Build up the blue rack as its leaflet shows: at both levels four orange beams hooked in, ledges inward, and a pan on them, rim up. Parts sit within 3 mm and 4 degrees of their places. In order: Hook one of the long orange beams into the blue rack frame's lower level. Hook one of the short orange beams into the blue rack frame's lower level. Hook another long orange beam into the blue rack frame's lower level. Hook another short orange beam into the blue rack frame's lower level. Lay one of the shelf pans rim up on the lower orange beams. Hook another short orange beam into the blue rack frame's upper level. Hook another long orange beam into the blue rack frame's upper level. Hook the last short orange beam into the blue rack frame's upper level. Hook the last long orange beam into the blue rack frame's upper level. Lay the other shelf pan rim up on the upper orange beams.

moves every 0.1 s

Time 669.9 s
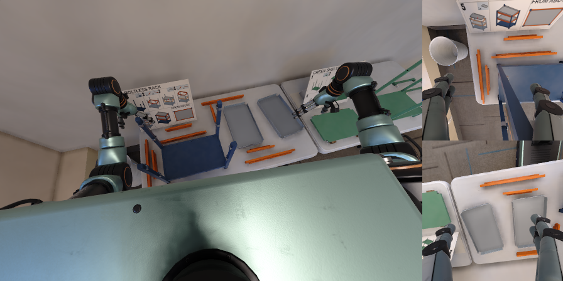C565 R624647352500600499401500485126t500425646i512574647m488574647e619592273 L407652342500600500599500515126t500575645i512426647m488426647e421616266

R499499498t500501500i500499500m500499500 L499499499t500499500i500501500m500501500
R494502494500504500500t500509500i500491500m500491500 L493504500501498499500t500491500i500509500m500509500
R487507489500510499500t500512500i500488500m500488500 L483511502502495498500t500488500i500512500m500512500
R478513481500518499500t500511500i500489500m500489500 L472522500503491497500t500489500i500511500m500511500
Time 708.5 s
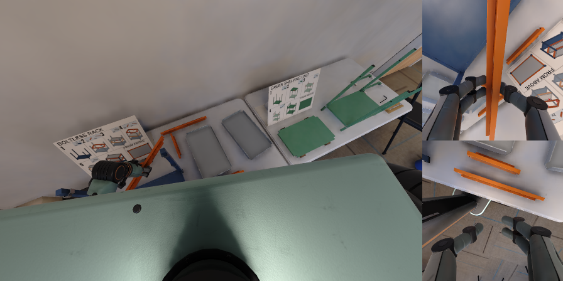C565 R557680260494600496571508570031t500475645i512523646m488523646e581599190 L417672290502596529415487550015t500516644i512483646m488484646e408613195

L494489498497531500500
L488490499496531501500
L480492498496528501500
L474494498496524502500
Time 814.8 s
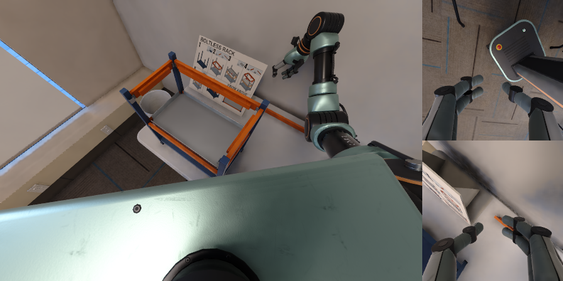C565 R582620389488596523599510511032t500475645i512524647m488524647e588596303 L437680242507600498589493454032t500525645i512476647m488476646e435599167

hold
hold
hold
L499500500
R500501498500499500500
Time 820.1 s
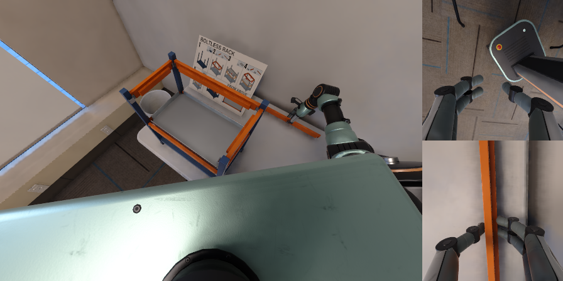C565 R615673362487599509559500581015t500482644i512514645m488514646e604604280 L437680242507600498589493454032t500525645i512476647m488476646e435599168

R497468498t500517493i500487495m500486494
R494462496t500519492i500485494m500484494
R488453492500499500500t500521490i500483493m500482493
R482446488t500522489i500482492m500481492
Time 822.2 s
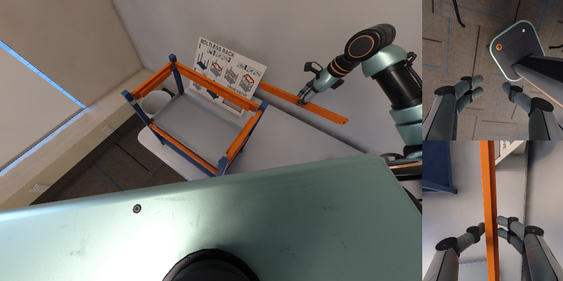C565 R591613345488599509555500583015t500482644i512514646m488514646e629575270 L437680242507600498589493454032t500525645i512476647m488476646e435599167

R500476499e500480501 L499477499e499480500
R499474499e500479501 L499476499e498479499
R499476499e500480501 L499479499e499480500
R499479499e500481500 L499481499e500481500
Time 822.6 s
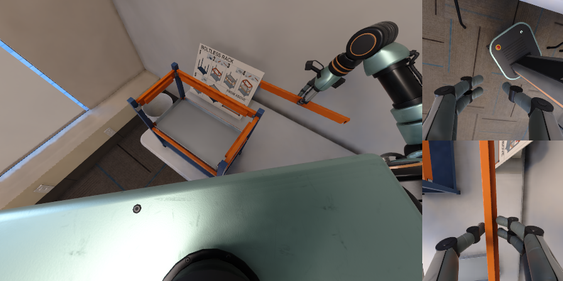C565 R592612345488599509555500583015t500482644i512514646m488514646e629575270 L437679242507600498589493454032t500525645i512476647m488476646e434598167

R499479499e500481500 L499480500e500481500
R499479499e500480500 L500480500e500480500
R499479499e500480500 L500480499e500480500
R499480499e500481500 L499481499e500481500
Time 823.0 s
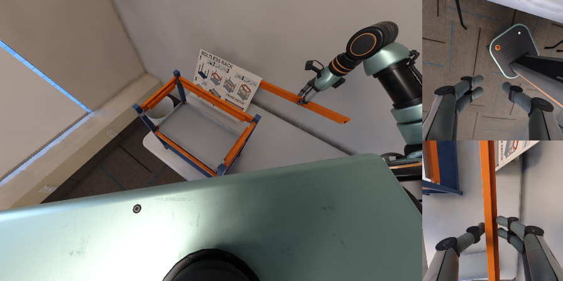C565 R592612345488599509555500583015t500482644i512514646m488514646e629575270 L437679242507600498589493454032t500525645i512476647m488476646e434598167

R499480499e500481500 L499482499e500481500
R499478499e500481500 L499481499e500480500
R499479499e500481500 L499481499e501480500
R499480499e500481500 L499481499e501481500
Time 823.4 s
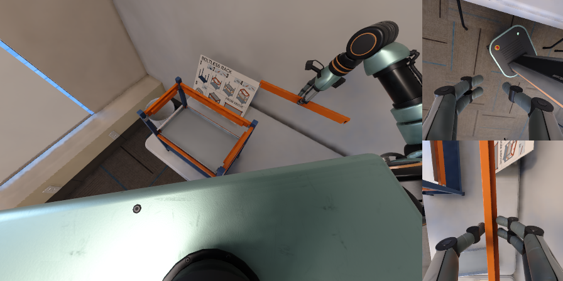C565 R592612345488599509555500583015t500482644i512514646m488514646e629575270 L437679242507600498589493454032t500525645i512476647m488476646e434598167

R499479499e500481500 L499480500e500481500
R499477499e500480500 L499479499e500480500
R499478498e500480500 L499479499e500480500
R499479498e500480500 L500480499e501480500
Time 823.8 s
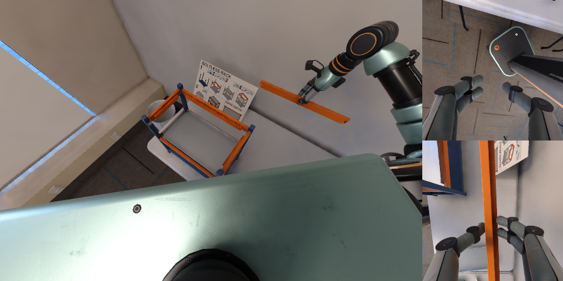C565 R592612345488599509555500583015t500482644i512514646m488514646e629575270 L437678242507600498589493454032t500525645i512476647m488476646e434598167

R499480499e500481500 L500482499e501481500
R499480499e500481500 L499482499e500481500
R499482499e500482500 L499483499e501481501
R499487499e499485499 L499489499e502484502
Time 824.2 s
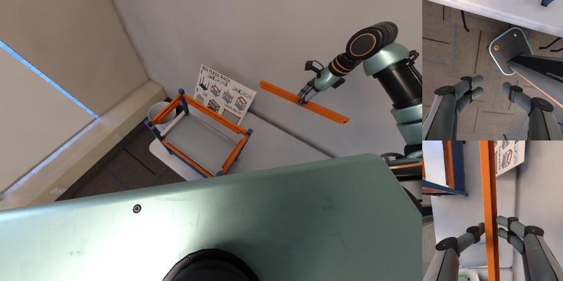C565 R592612345488599509555500583015t500482644i512514646m488514646e629575270 L437679242507600498589493454032t500525645i512476647m488476646e434599167

R499493499 L499495499
L499498500
hold
hold
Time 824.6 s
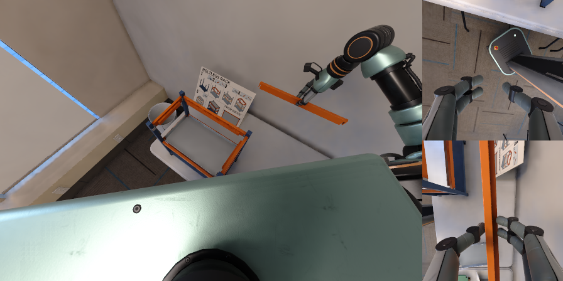C565 R592614345488599509555500583015t500482644i512514646m488514646e629576270 L437680242507600498589493454032t500525645i512476647m488476646e435599168

hold
hold
B499505500
B497513500
B495521500
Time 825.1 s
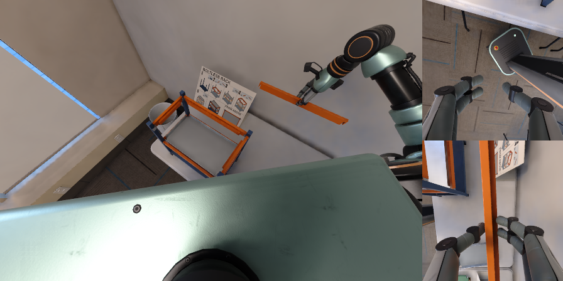C565 R591614345487599508555500583015t500482644i512514646m488514646e627575269 L436680242507600498589493454032t500525645i512476647m488476646e433599167

B494528500
B493536500
B491543500
B489549500
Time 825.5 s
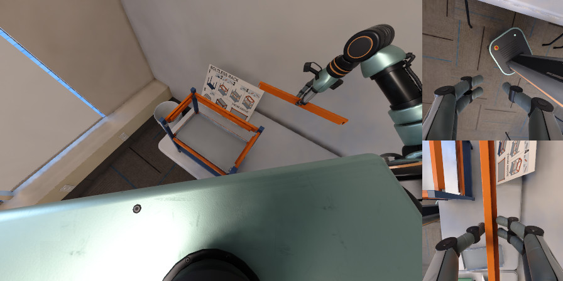C565 R591613345488599509555500583015t500482644i512514646m488514646e629576270 L436680242507600498588493454032t500525645i512476647m488476646e433599167

B488554500
Rt500521491i500481492 B488557500
B487563500
B486564500
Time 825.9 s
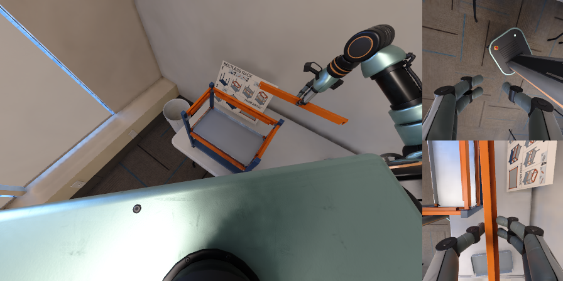C565 R591614345487599509555500583015t500482644i512514646m488514646e628576270 L436680242507600498589493454032t500525645i512476647m488476646e434599168

B486567500
B486569500
B486568500
B485568500
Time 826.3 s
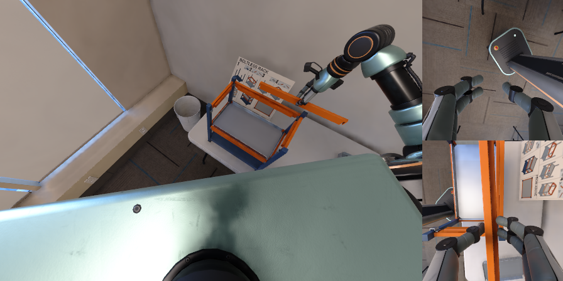C565 R591613345488599509555500583015t500482645i512514646m488514646e629576270 L437680242507600498589493454032t500525645i512476647m488476646e435599168

B486565500
B487563501
B487561501
B487557500
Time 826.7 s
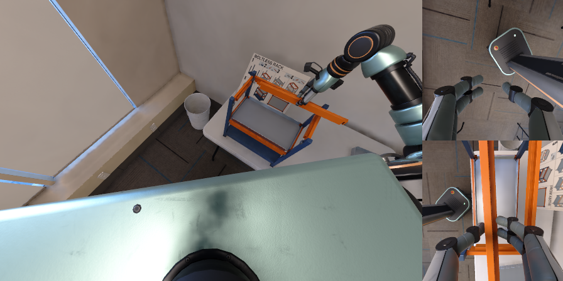C565 R592613345488599509555500583015t500482645i512514646m488514646e629575270 L437680243507600498589493454032t500525645i512476647m488476646e435599168

B489551500
B491545500
B492538500
B493531500
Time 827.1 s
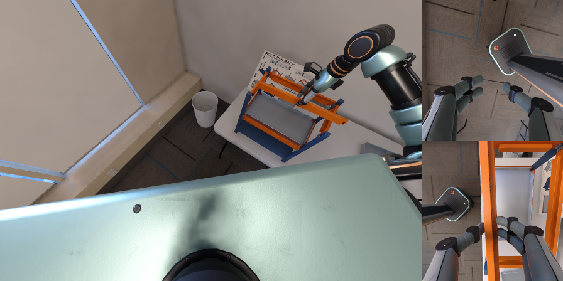C565 R592613346488599509555499583015t500482645i512514646m488514646e631576270 L437681243508600498588492454032t500525645i512476647m488476646e436599168

B495524500
B496516500
B498509500
hold
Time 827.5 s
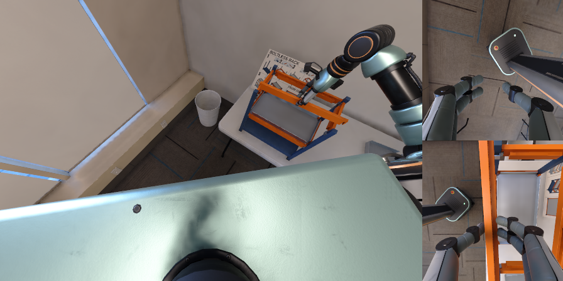C565 R592613346488599509555499583015t500482645i512514646m488514646e630576270 L437680243508600498588492454032t500525645i512476647m488476646e436599168

hold
hold
hold
hold
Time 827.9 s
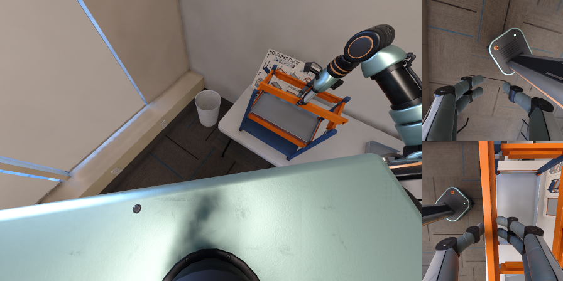C565 R591614345487599509555500583015t500482645i512514646m488514646e629575270 L437680242507600498589493454032t500525645i512476647m488476646e434599167

hold
R494505494
R491513489500501499500
R489520487501501499500
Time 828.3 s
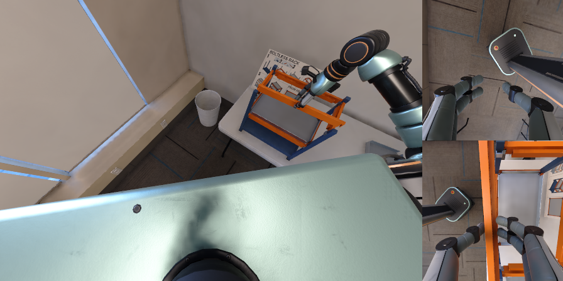C565 R590617343488599509556499583015t500482645i512514646m488514646e630575268 L437680242507600498589493454032t500525645i512476647m488476646e435599168

R487523486
R488520488501499500500
R492514493502499500500
R498509501501498500500
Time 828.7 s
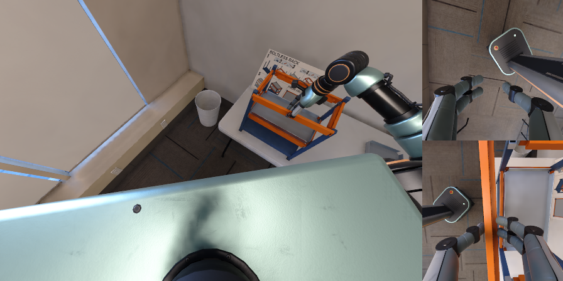C565 R586626339489599511555497583015t500482645i512514646m488514646e631575264 L437680243507600498589493454032t500525645i512476647m488476646e435599168

R505506507
R507506510500499500500
R508506511
R508505510
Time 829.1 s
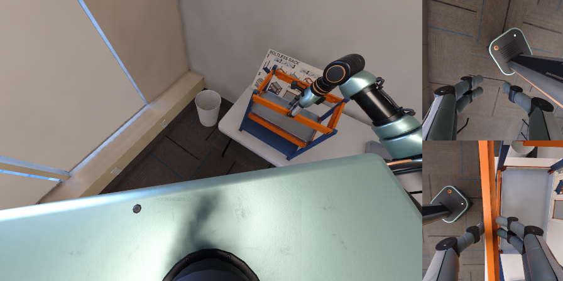C565 R589629343489599511554497584015t500481645i512514646m488513646e627583265 L437680242507600498589493454032t500525645i512476647m488476646e435599168

R508504508
R507502504
R507501502500501499500
R505501502500503500500
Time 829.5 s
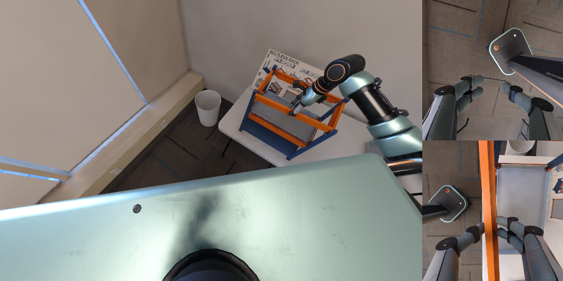C565 R592631346489599510554497584015t500481645i512514646m488513646e626585266 L437680242507600498589493454032t500525645i512476647m488476646e435599168

R503501503500504500500
R502501504500504500500
R501501505500503500500
R500503503
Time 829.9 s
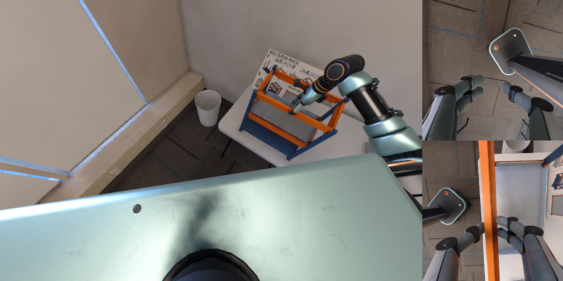C565 R594633348489599511559498581015t500481645i512514646m488513646e624588267 L437680242507600498589493454032t500525645i512476647m488476646e435599168

R498506500
R498507499
R498508499
R498510499
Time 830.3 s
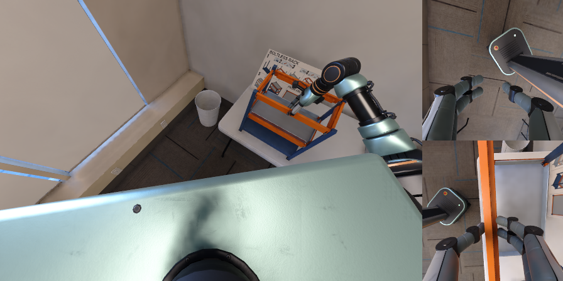C565 R594636349489599511559497581015t500482645i512513646m488514646e622590267 L437680243507600498589493454032t500525645i512476647m488476646e435599168

R498510500
R498507500
hold
hold
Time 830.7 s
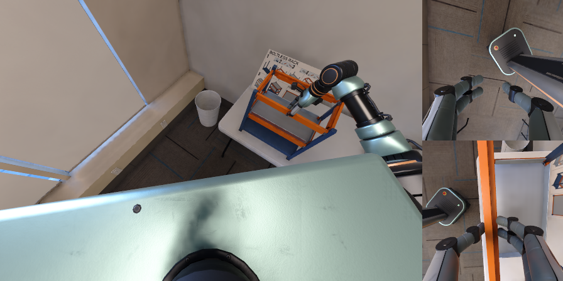C565 R594637349489599512559497581015t500482644i512514646m488514646e622591268 L437680243507600498589493454032t500525645i512476647m488476646e435599169

R498499500499500499500
R498492499498499498500
R497487498499499497500
R494483495499499498500
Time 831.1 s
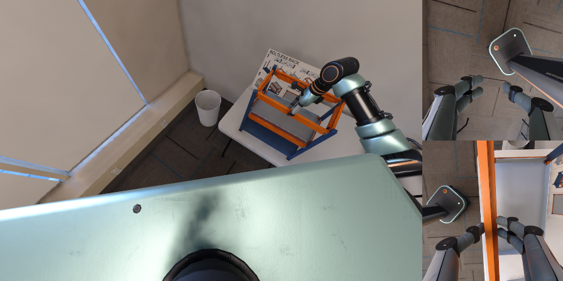C565 R594635348492599510558497581015t500481645i512514646m488514646e621591267 L437680242507600498589493454032t500525645i512476647m488476646e434599167

R490483490
R485482486500499500500
R486488484500499499500t500514493i500490496m500488495
R488492486500499500500t500511495i500492497m500491497
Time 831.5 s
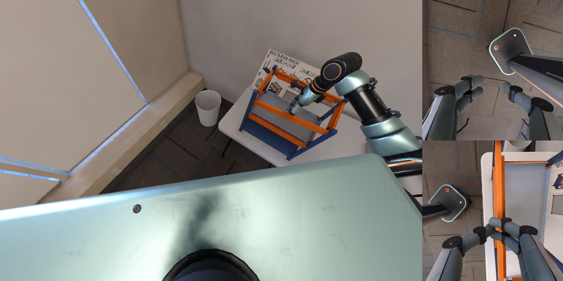C565 R589629344493599509557496582000t500496639i512502642m488502641e624588267 L437680243507600498588493454032t500525645i512476647m488476646e435599168

R490494489t500489506i500509505m500509505
R494495494500499500500t500493506i500504505m500504505
R498498498t500495505i500502504m500502504
Rt500500502
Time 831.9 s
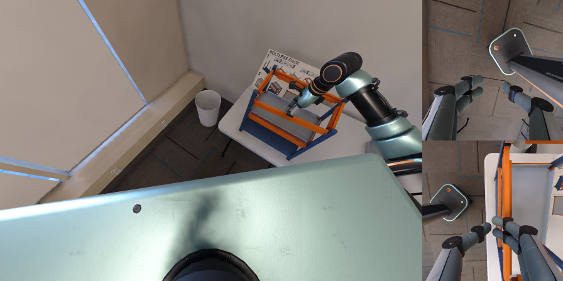C565 R587628341493599509556496583000t500489645i512507647m488506647e626585266 L437680242507600498589493454032t500525645i512476647m488476646e435599168

Rt500503501i500497500
R499500499t500495500i500508500m500508500
R501503501499500499500t500486500i500517500m500517500
R504506503t500483500i500519500m500519500
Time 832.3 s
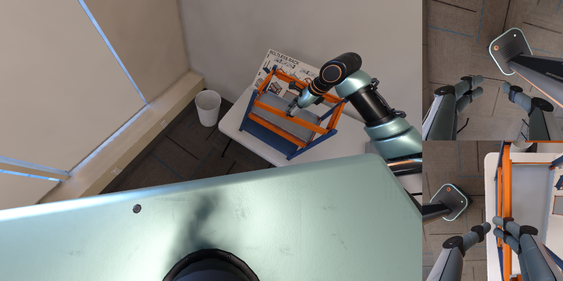C565 R587628341493599509556497583008t500486645i512511647m488511647e625587267 L437680243507600498589493454032t500525645i512476647m488476646e435599168

R505506505498501499500t500487500i500515500m500515500
R505505506498501498500
R505504506498501498500
R506504506497501498500
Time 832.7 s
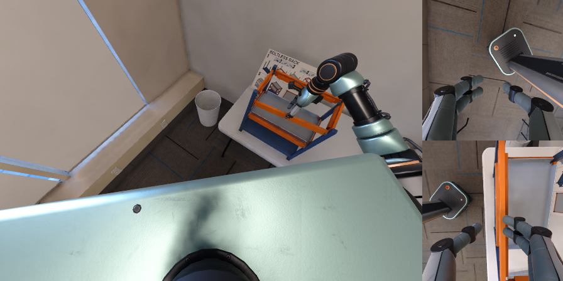C565 R590631344495600506557498582035t500473646i512525647m488525647e620593269 L437680242507600498589493454032t500525645i512476647m488476646e435599168

R506504505497501498500
R506504505498501498500
R506504506498501498500
R506505505497501499500
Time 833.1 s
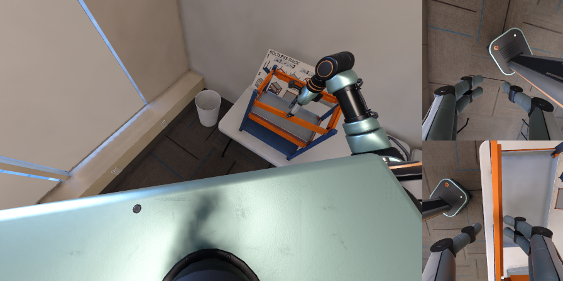C565 R593633346498600501558500581036t500473646i512526647m488526647e615597273 L437680242507600498589493454032t500525645i512476647m488476646e435599168

R505505505498501499500
R504508504498501498500
R502513502
R500517500
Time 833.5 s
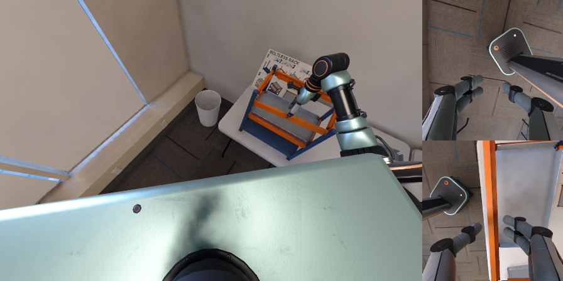C565 R595638348499600498559502580036t500473646i512526647m488526647e611601275 L437680242507600498589493454032t500525645i512476647m488476646e435599168

R500520498
R500519498
R499510499
hold
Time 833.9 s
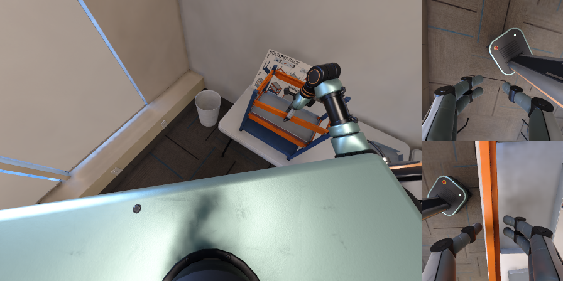C565 R595645348499600498559502580036t500473646i512526647m488526647e609604273 L437680242507600498589493454032t500525645i512476647m488476646e435599168

hold
R500500500t500502500i500498500m500498500
Rt500505500i500495500m500494500
Rt500505500i500495500
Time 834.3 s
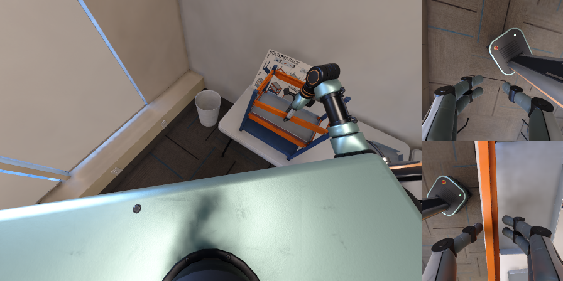C565 R595646348499600498559502580030t500476646i512523647m488523647e609604273 L437680242507600498589493454032t500525645i512476647m488476646e435599168

Rt500505500i500495500m500494500
Rt500505500i500495500m500494500
Rt500505500i500495500m500494500
Rt500505500i500495500m500494500
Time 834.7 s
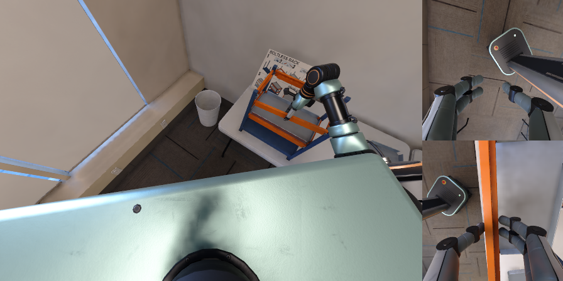C565 R595646348499600498559502581019t500481646i512518647m488517647e609604273 L437680242507600498589493454032t500525645i512476647m488476646e435599168

Rt500500499i500494500m500494500
Rt500499500i500494500m500499500
Rt500510496i500493497m500492496
Rt500521492i500488495m500486494
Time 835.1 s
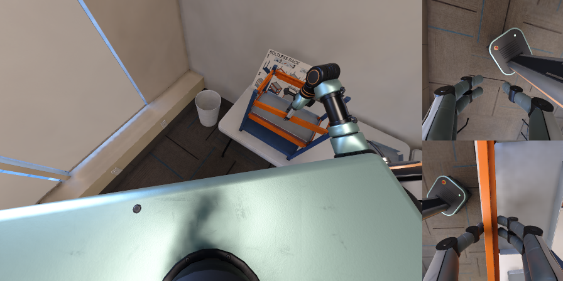C565 R595646348499600498559502581017t500481645i512515647m488515647e609604273 L437680242507600498589493454032t500525645i512476647m488476646e435599168

Rt500528486i500483491m500480491
R499499499t500527487i500482492
hold
Rt500525488
R499497498501499500500
R498495497
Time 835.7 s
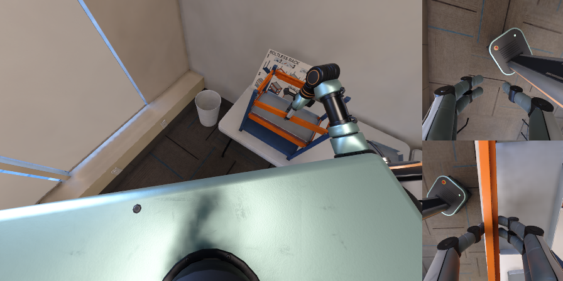C565 R595645348499600499559501581015t500483645i512515646m488515647e609604272 L437680242507600498589493454032t500525645i512476647m488476646e435599168

R497494496501498500500
R497494496501497500500
R497495495501497500500
R497496495500497500500
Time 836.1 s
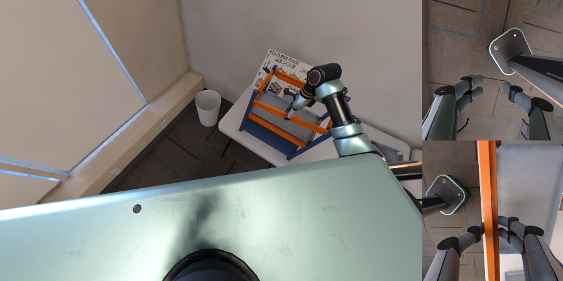C565 R594644347499600500556500583015t500483645i512515646m488515647e611603271 L437680242507600498589493454032t500525645i512476647m488476646e435599168

R497496495500498501500
R498496496501498501500
R499494497501499502500
R499493498502499503500
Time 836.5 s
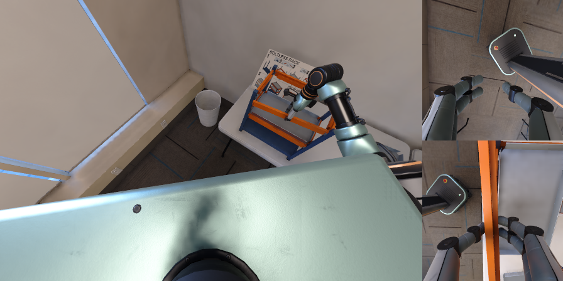C565 R593643346497600501553501585015t500483645i512515646m488515647e613601270 L437680242507600498589493454032t500525645i512476647m488476646e435599168

R500492499502500504500
R500491499502500504500
R500491499503500504500
R499491498503500504500
